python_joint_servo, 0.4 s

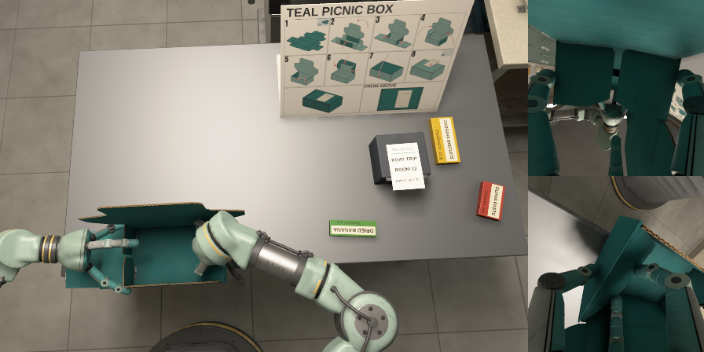R joints 90 38 -90 102 -114 93 126, 504 -132 60, 2 21 -98, 0 98 21, 57, tips 0 -38 147, 32 19 146, -30 19 146. L joints 49 39 -51 92 -78 71 43, 503 48 77, -5 -95 -31, 79 15 -59, 142, tips 0 92 141, 80 -47 140, -68 -39 148. Torso joints 334. Base. Camera 419 -253 1016, 25 -1 -97, -5 -100 0
right.servo_j([1.566, 0.664, -1.579, 1.781, -1.988, 1.628, 2.193])
right.gripper.move(0.057)
right.move_thumb(0.000, -0.038, 0.147)
right.move_index(0.032, 0.019, 0.146)
right.move_middle(-0.030, 0.019, 0.146)
left.servo_j([0.862, 0.675, -0.883, 1.602, -1.367, 1.234, 0.750])
left.gripper.move(0.142)
left.move_thumb(0.000, 0.092, 0.141)
left.move_index(0.080, -0.047, 0.140)
left.move_middle(-0.068, -0.039, 0.148)
torso.move(0.334)
base.move(0.000, 0.000, 0.000)

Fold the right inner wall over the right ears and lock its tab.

right.servo_j([1.612, 0.565, -1.687, 1.747, -2.073, 1.718, 2.224])
right.gripper.move(0.021)
right.move_thumb(0.000, -0.020, 0.142)
right.move_index(0.014, 0.008, 0.141)
right.move_middle(-0.013, 0.007, 0.140)
left.servo_j([0.861, 0.673, -0.881, 1.600, -1.365, 1.234, 0.746])
left.move_thumb(0.000, 0.089, 0.142)
left.move_index(0.078, -0.044, 0.142)
left.move_middle(-0.070, -0.040, 0.147)
